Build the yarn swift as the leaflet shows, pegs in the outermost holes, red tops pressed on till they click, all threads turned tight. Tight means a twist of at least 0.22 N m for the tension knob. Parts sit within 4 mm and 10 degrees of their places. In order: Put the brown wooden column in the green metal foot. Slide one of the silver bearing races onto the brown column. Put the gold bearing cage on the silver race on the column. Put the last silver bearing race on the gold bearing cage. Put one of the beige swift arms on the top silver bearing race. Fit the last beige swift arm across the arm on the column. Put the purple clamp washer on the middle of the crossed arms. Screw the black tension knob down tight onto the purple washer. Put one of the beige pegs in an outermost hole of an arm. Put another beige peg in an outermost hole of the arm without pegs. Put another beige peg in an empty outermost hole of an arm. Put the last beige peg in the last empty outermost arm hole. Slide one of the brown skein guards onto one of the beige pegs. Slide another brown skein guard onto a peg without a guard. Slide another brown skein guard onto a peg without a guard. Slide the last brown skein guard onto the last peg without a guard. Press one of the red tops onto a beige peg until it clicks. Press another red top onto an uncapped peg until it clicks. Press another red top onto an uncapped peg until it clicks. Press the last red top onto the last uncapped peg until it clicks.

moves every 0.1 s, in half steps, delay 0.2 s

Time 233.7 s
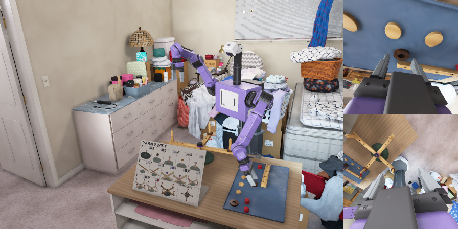C520 R505608729500600500448500586094e546586795 L608736591541589480542500591061e630624637

hold
hold
L500500500500500500471
hold
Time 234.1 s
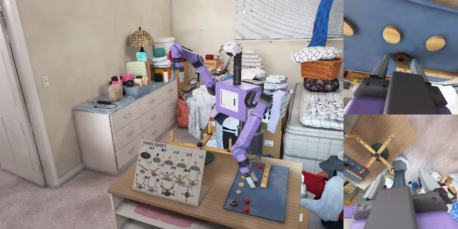C520 R505608729500600500448500586094e546586795 L608737591541589480543500590061e629625636

hold
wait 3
L483484506500506500500
L464466513500512500500
L434446521500522500500
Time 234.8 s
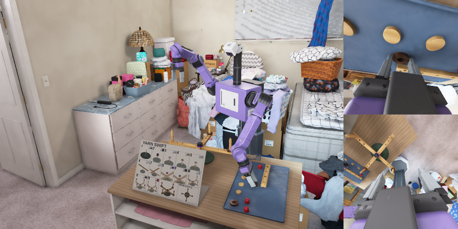C520 R505608729500600500449500586094e546586795 L608737591541589480543500590045e629624637

L416440529501528499500e480468519
L402438533500532500500e473470521
L398442534500534500500e468474523
L395444534500536500500e464476524
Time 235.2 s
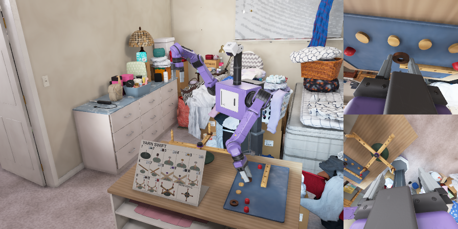C520 R505608729500600500449500586094e546586795 L595727595538589475556500583045e625618640

L395444534500536500500e464480524
L395444534500536500500e464482524
L395444534500536500500e464486524
L394446536500536500500
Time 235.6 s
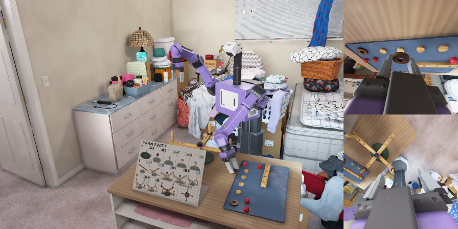C520 R505608729500600500449500586094e546586795 L576717602531589467573500568045e618614645

L394446536500536500500
L394446536500536500500
L395444534500536500500
L394444536500536500500
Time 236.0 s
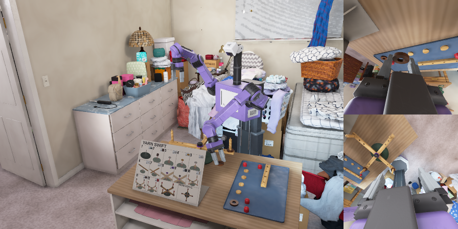C520 R505608729500600500448500586094e546586795 L553705609521589460589500546045e611612650

L394444536500536503500e463506523
L394446536500536503500e461512522
L395446534499536501500
L408452530500532500500
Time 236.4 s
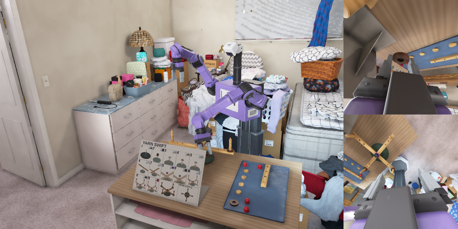C520 R505608729500600500449500586094e546586795 L536696615513589456596500527045e603613655

L425460526500526500500
L455476516
L482490508499506501500
hold
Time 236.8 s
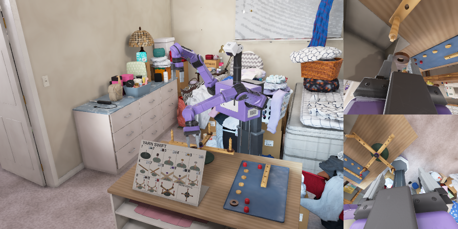C520 R505608729500600500448500586094e546586795 L519687621504589455600499508045e596616660

hold
hold
L490502520
L481504539
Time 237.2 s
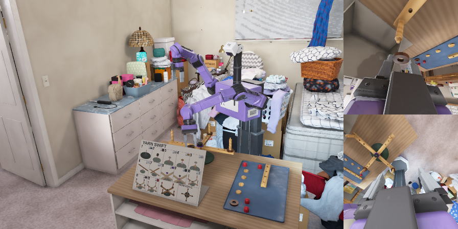C520 R505608729500600500448500586094e546586795 L518687622503589455600500507045e596616660

L477506549
L479506543
L487506529
L494504516
